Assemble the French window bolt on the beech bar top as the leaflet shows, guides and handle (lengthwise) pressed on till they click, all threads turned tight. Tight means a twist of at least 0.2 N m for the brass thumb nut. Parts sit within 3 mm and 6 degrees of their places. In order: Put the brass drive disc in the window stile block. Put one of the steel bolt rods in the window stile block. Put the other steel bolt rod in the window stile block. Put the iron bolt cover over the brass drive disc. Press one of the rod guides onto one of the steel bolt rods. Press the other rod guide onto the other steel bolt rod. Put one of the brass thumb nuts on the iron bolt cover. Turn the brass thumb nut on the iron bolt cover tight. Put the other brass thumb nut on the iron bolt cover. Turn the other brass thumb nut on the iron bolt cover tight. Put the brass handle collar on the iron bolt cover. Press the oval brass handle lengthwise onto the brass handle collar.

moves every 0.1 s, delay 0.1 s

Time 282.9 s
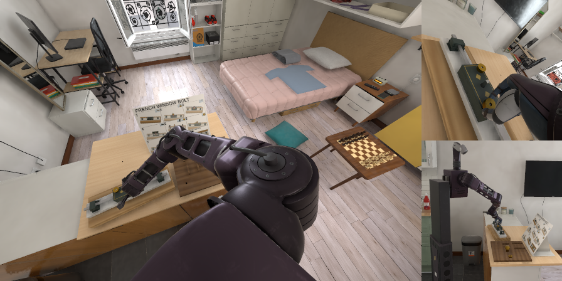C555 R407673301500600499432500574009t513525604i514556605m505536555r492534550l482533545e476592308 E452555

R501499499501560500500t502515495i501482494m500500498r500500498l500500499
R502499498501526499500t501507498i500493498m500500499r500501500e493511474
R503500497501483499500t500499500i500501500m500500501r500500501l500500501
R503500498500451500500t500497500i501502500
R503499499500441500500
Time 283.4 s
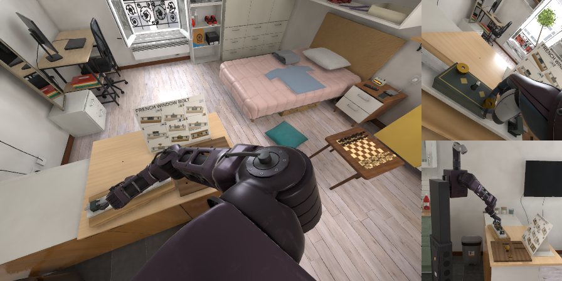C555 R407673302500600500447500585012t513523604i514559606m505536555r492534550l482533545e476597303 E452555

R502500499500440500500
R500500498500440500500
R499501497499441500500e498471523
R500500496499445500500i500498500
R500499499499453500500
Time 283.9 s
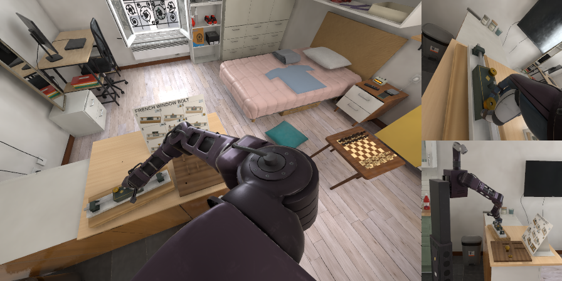C555 R407674301501600500400501504013t513522604i514558606m505536556r492534551l482533546e478586316 E452555

R499498501500462501500
R498497502500469501500e474480485
R499497500500472500500
R502499498500474499500t500499501i499495500m500500507r500500505l500500504
R502499499500478499500
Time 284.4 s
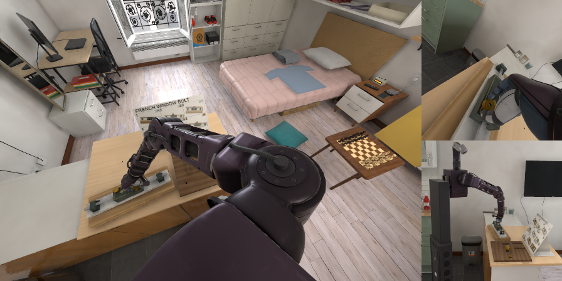C555 R407673301499600500413500451013t513520604i514557606m505536557r492534552l482533547e468578310 E452555

Ri499494500e502509497
R500500499500516500500t500506499i500494498m500501501
R500500499500543500500t501514496i502486495m500500498r500500498l500500499
R501499500500559501500t502521493i504480492m500500497l501500498
R501499500500562500500t502521493r500500497e522518511
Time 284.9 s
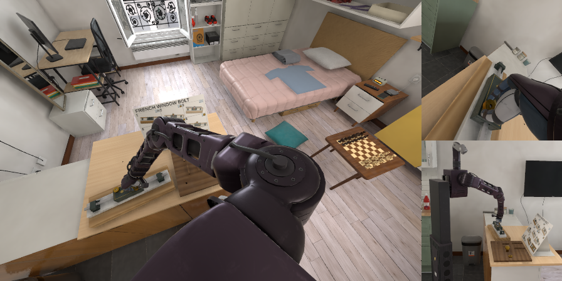C555 R407674301500600500401500484009t513523604i514553605m505536560r492534554l482533548e471579314 E452555

R501499500501563500500i502480492m500500497l501500498e524535500
R502499500500562499500r500500498l500500498
R502499500501562499500t505519494m500500497r500500498l500500498
R503499500501562499500t504518494r500500498l500500498
R503499499501563500500
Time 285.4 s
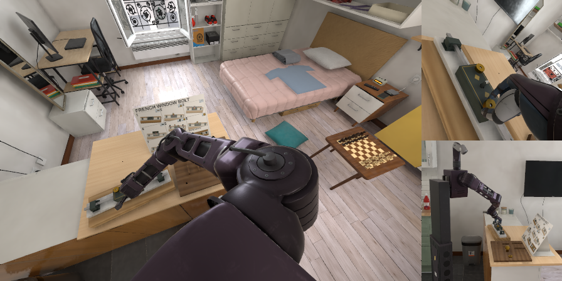C555 R407673301500600500437500578008t515525604i513554605m505537556r492534551l482533545e476593306 E452555

R503499499501558500500t500518494m500500498r500500498l500501498
R504499497500538500500
hold
Rt498517494m500501498r500501499l500501499
hold
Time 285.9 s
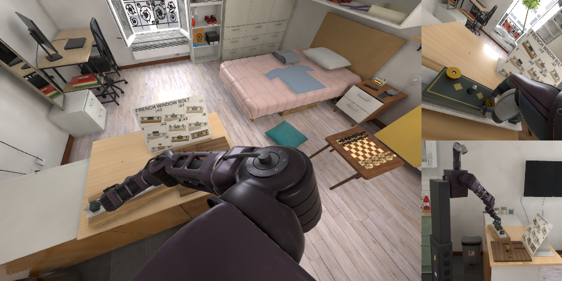C555 R407673301499600500486500599008t516525604i513555606m506537554r492534548l482534543e470596293 E452555

R502499499500500500500
Rt497516494r499501499
hold
hold
hold
R503499497500477499500t498510497i502487496
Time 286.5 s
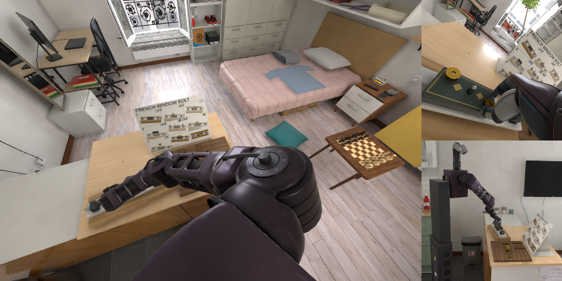C555 R407673302499600500487500599008t516525604i513554606m506538553r491535547l482535543e469596292 E452555

R504499496500455499500t500501500i500499500e528502541
R505499497500441499500t500498500i500502500e532497548
R504500498500439500500t500496500i500503500e527489544
R502500498499440500500e518482537
R500500497499440500500
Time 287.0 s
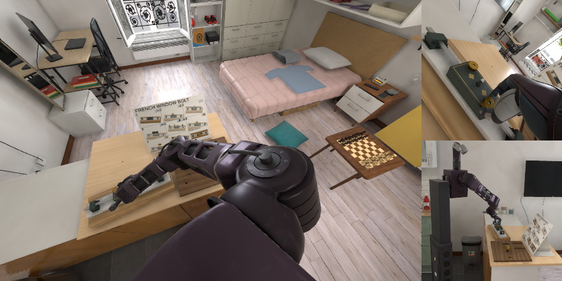C555 R407673301500600501422500562014t517522604i513559606m506538553r491535547l482535543e479593311 E452555

R499500496499441500500e495469521
R500501496499444500500i501498499e477461508
R500499499499454500500i500498499
R500498500499466500500
R499497501500473501500i500499500e479485488
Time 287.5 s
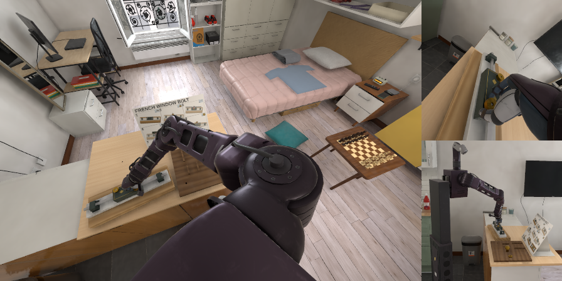C555 R407674301500600500402500480015t517521604i513559605m506538553r491535547l482535543e471578314 E452555

R500497500500476501500
R502499499500476499500t496502500i500498500m500499510r500499508l500498507
R501499499500479499500t496503500i500496500
R501500499500484499500t497503500i500496500
R500500498500507500500t499500500i500499500e506501505
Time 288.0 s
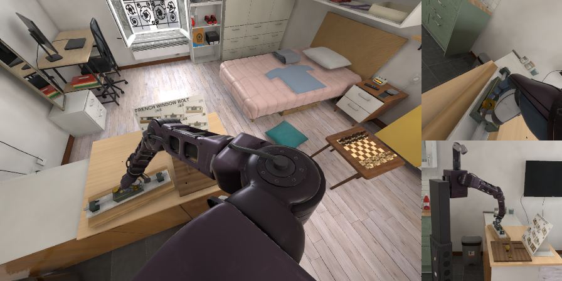C555 R407673301500600500417500444011t514522604i513557605m506536562r491534554l482533549e467579309 E452555

R500500498501536500500t500506499i501494498m500500499r500500499l501500500
R499499499500556501500t500511497i501489497m500500497r500500497l501500498
R500499499500561501500t501514496i501488496e518512512
R500499500500562500500t501515495i501486495m500500497r500500498l501500498e525532503
R502499501501562499500t502516495i502485495m500500497r500500498l501500498
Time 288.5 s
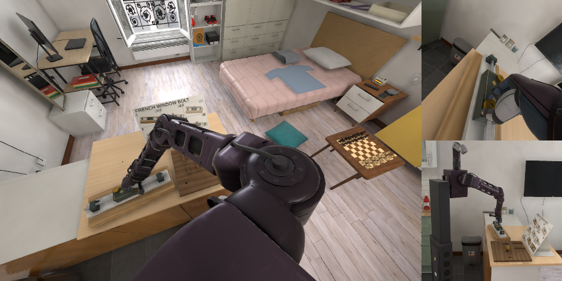C555 R407673301499600499400499509008t513525604i513554605m506536560r491534553l482533548e475583315 E452555

R503499502501563499500t503517494i503483494r500500498
R502499501502562500500i503481493m500500497r500500498l500500498
R502499500501562500500t500515495r500500498l500500498
R503499500501561500500m500500497r500500498
R505499499501543499500r500501498l500501498
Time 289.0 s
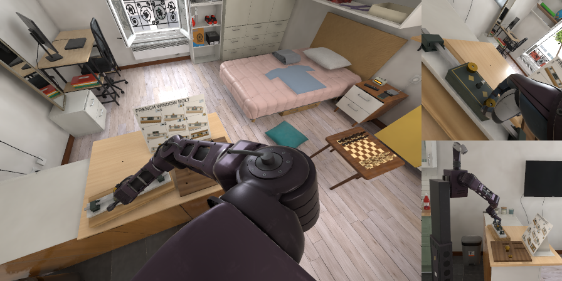C555 R407673301500600499458501591007t516527604i513555605m506537556r492534550l482533545e472596298 E452555

R505499498501522499500
Rt497514495m500501499
R505499498
Rm500501499r500501499l500501499
R502498499500500500500
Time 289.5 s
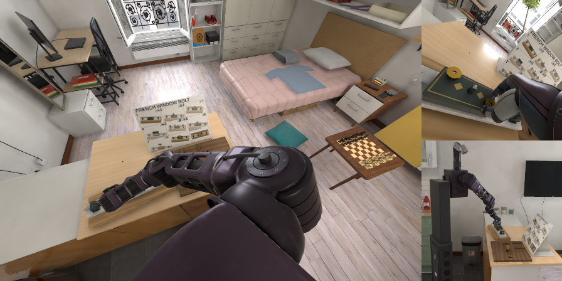C555 R407673301500600500486500599007t517527604i512556605m506537553r492535548l482534543e470596292 E452555

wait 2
Rt495514495
Rt496510497i502486496
Rt499503499i501496499
Rt500499500i500501500
Rt500497500i500503500
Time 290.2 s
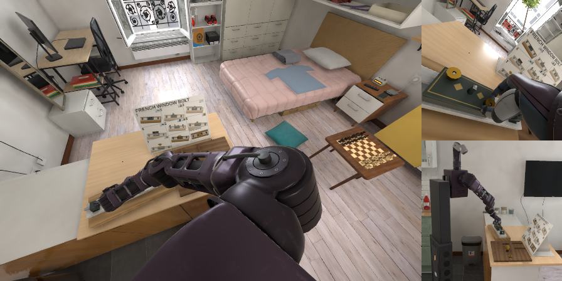C555 R407673301500600499487501599009t517526604i513557605m506538553r492536547l482535543e469596292 E452555

R502499499t500497500
hold
R500500499501494500500
R501501499501476500500e516504521
R502501499500458500500
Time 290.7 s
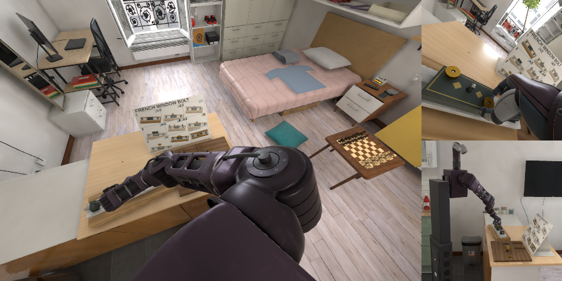C555 R407673301500600500482500598013t517523604i513560605m506538553r492536547l482535543e471597295 E452555

R503501499500447500500
R501500499500445500500
R501500498500444500500e517484536
R500499498499444500500
R500500498499444500500
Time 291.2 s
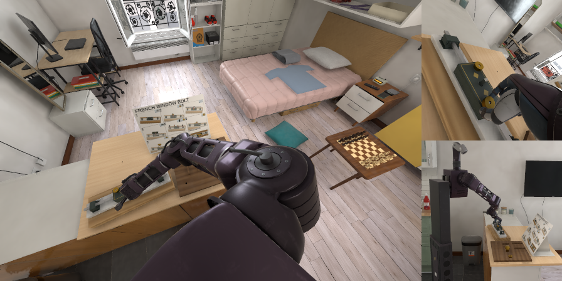C555 R407674301500600501413500549013t517523604i512560605m506538553r492536547l482535543e480592313 E452555

R500499498499449500500
R500498499500467500500i500499499
R500498500500486501500
hold
Rt499498500m500500501r500500501l500500501
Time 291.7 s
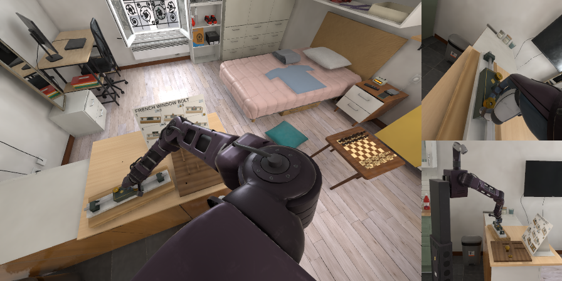C555 R408673301500600500400500494013t517523604i512559604m506538553r492536547l482535543e478584317 E452555

R500499499i500499501
hold
hold
R498500500500501499500
R497500501
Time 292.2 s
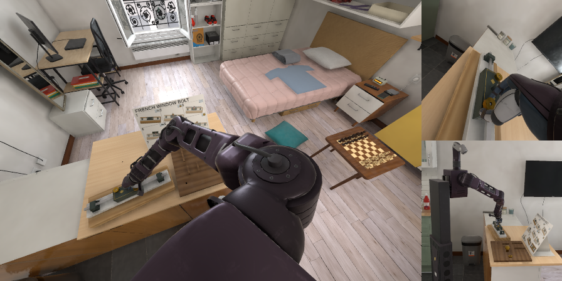C555 R407673301500600500400500495015t517521604i512559605m506538554r492536548l482535543e477584316 E452555

hold
Rt498499501m500499503r500499502l500500501
Rm500499504r500498503l500500502
Rt498499500i500501500m500499504
R500499499t498499500m500500504r500499502l501498503
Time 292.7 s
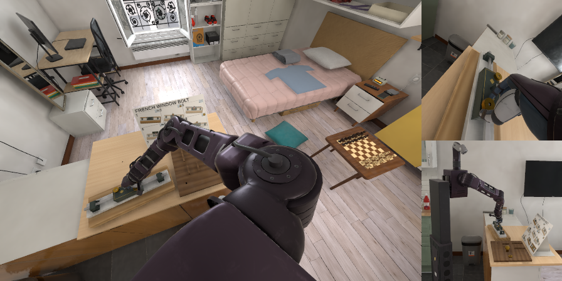C555 R407673302501600500400501495015t515520605i512559605m506537557r492534551l481535545e476584316 E452555

Rm500500504r500500502l500499502
R500499499500500501500l500500502
R501500499t499505500i500494500m499500502r500500504l500499503
Rr500500503l501499503
Rt499502500i500494500
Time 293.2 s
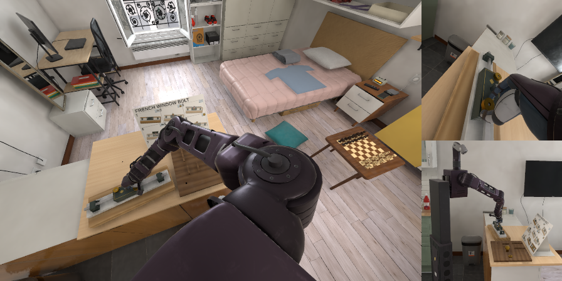C555 R407673302500600500400500495013t513521605i512557606m505536562r492533555l482533549e477584316 E452555

Rt500506498i501492498
Rt501519494i503480493m500500498r500500498l500501498
Rt503530488i506470486m500500497l500500498
R500499499500502500500t503533485i506469484r500500497l501500498
R500500499500515500500t503530487i506471486m500500497l501500498
R500499499500530500500t503532485i506469484r500500498e515523496
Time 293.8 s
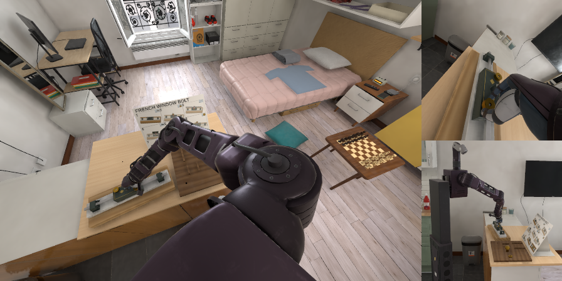C555 R407673302500600500400500497009t513524604i513554605m505536559r492534553l483533548e479586316 E452555

R501499500500539500500t503529488i505472487m500500497r500500498l500500498
R501499501500539500500t503529487i506470485r500500498l500500498
R501499501501526500500t503531486i506469484m500500498r500500498
R501499500501512500500m500500498r500500498l500500498
Rr500501498l500501498
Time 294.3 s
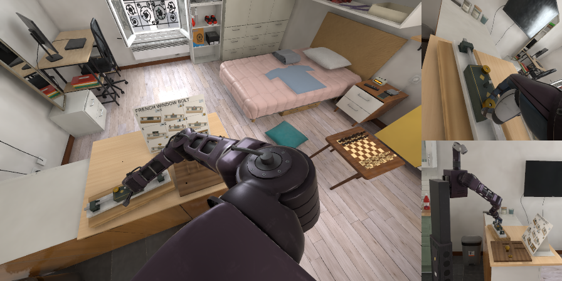C555 R407673302500600499412500548008t514524604i513554605m505537555r492533550l482533545e482595312 E452555

hold
Rm500501499
R502499501500510500500
R502499501500529500500m500501499r499501499l500501499e492508484
R502499501500545500500
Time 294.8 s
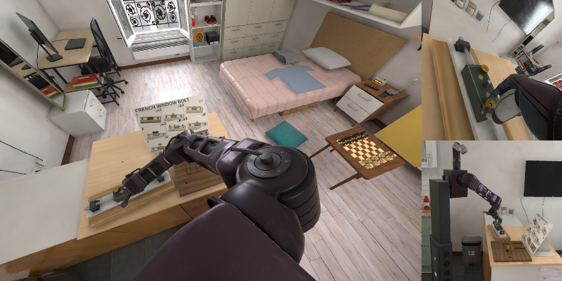C555 R407673301500600499417500556009t514524604i513554605m505537553r492534548l482534543e481596309 E452555

R502499500501552500500
R502499500501543499500
R503499500501524499500
hold
hold
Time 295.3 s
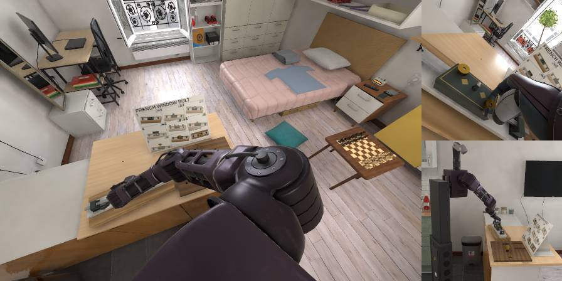C555 R407673302500600500465500594008t510525604i513554605m505538553r491535547l482535543e476600297 E452555

Rt508531485r500501499
R504499500500502500500
R504499500500512500500e492498492
R504499500500521500500
R504499500500518499500
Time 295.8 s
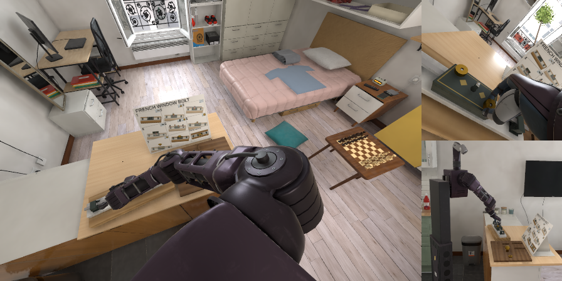C555 R407673301499600500474500596008t511525604i514554605m505538553r491536547l482535542e473599294 E452555

hold
R505499500500503499500
Rt509531486
hold
R502499499500500500500
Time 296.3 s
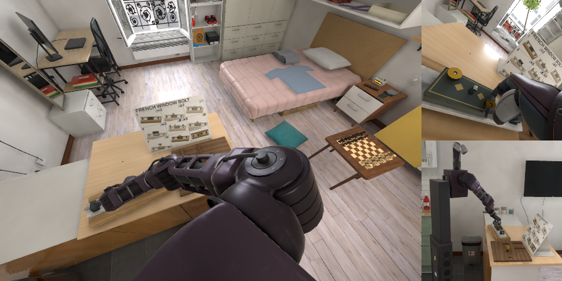C555 R407673302499600500485500599008t511525604i514554605m505538553r491536547l482535542e471599291 E452555

hold
Rt509531485
R503499500500500500500
Rt506520493i502481493
Rt500504499i500497499
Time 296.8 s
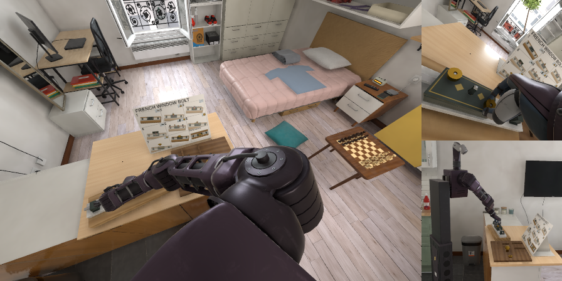C555 R406673302499600500485500599008t512525604i514554605m505538553r491536547l482535542e471599291 E452555

Rt499498500i500502500
Rt499497500i500503500
Rt500494500i500504500m500500501r500499501l500500501
Rt501495500i500504500m500499505l500499503
Rt501497500i499502500m500498506r500500504l500498505
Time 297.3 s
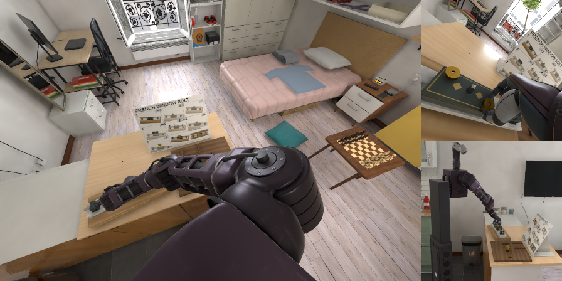C555 R406673302499600500485500599017t511519604i514560605m505537555r492535548l482535543e470599291 E452555

Rt501500500i499500500m500499506r500499503l500499503
R500499499500493500500m500500505r500499506
R501500499501474500500l500500501
R502500500501456500500r500500504
R503500500500447500500l500500501e527493545
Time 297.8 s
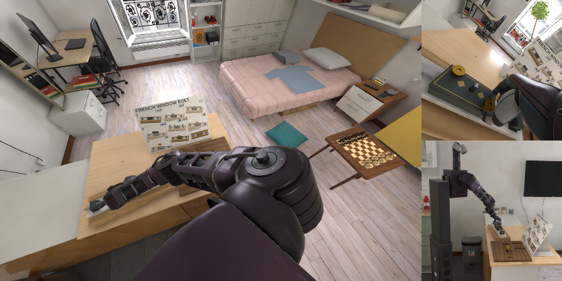C555 R407673302500600500457499590017t512518604i513560605m505536562r492534554l481533547e476600299 E452555

R502500500500445500500l501500501
R501500499500444500500l501500501
R500500498500444500500l500500501e508478530
R500499497499444500500l500500501
R500499498499452500500l500500501
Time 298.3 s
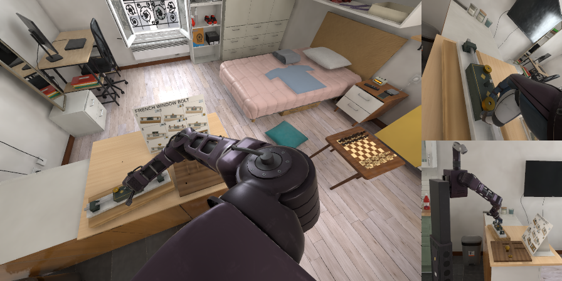C555 R407674301500600500402500519017t512518604i513560605m505536562r492534555l482533549e481591315 E452555

R499498500499472500500
hold
R499498499500498500500
hold
hold
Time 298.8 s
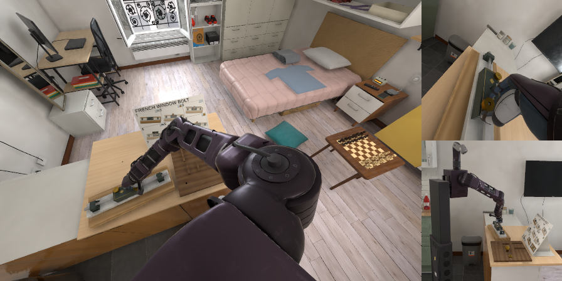C555 R407673302500600500400500494017t512518604i513560605m505536562r492534555l482533549e478585317 E452555

R500500498
Rt501504500i500495500l501499501
hold
Rt500504500i500494500
Rt500504500i500494500
Rt500505499i500493498
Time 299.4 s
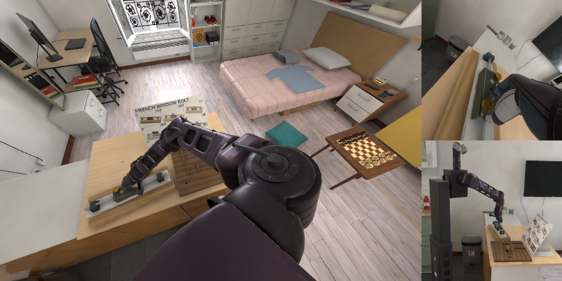C555 R407673302500600500400500494011t513522605i513556606m505536562r492534556l483532550e478585316 E452555

Rt502517495i503481493m500500498r500500498l500500498
Rt503529488i505471486m500500497
Rt503531486i506469484r500500497l501500498
R501500498500503500500t504532485i506468483m500500497l501500498
R501500497500516500500r500500498
R500500498500530500500m500500497r500500498l500500498e514524494
